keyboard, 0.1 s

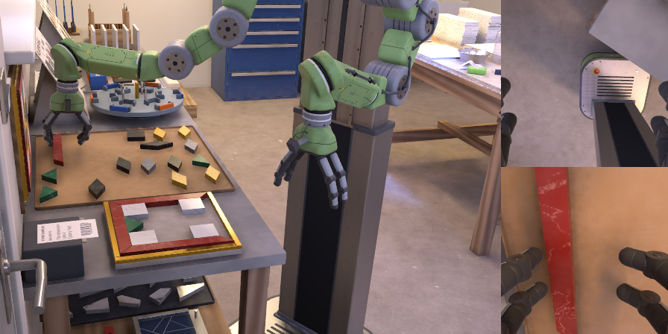R -508 643 1626, -8 100 -3, 95 8 31, 66, tips 19 -44 147, 18 37 140, -18 37 140, -18 -45 147. L 154 544 1153, 0 100 0, -76 0 65, 126, tips 18 74 147, 18 -74 147, -18 -74 147, -18 74 147. Base. Camera 682, 2 40 92, 100 -5 0

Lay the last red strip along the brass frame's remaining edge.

R> a1 x7 index 0 -4 0 middle 0 -3 0
